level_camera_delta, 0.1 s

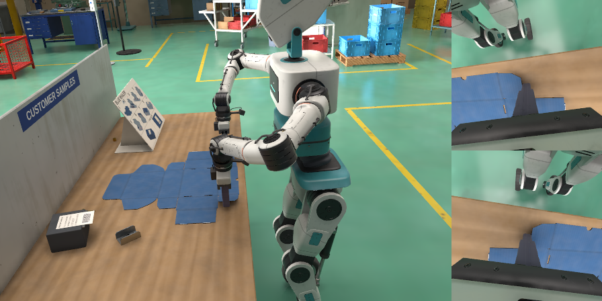R -48 800 1620, 0 99 -15, 0 -15 -99, 0. L -47 801 1228, 0 99 15, 1 15 -99, 0. Base. Camera 820, -3 43 90, 100 6 0

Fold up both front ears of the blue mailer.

R501481486487500500501 L501482514513500501500 B500500500
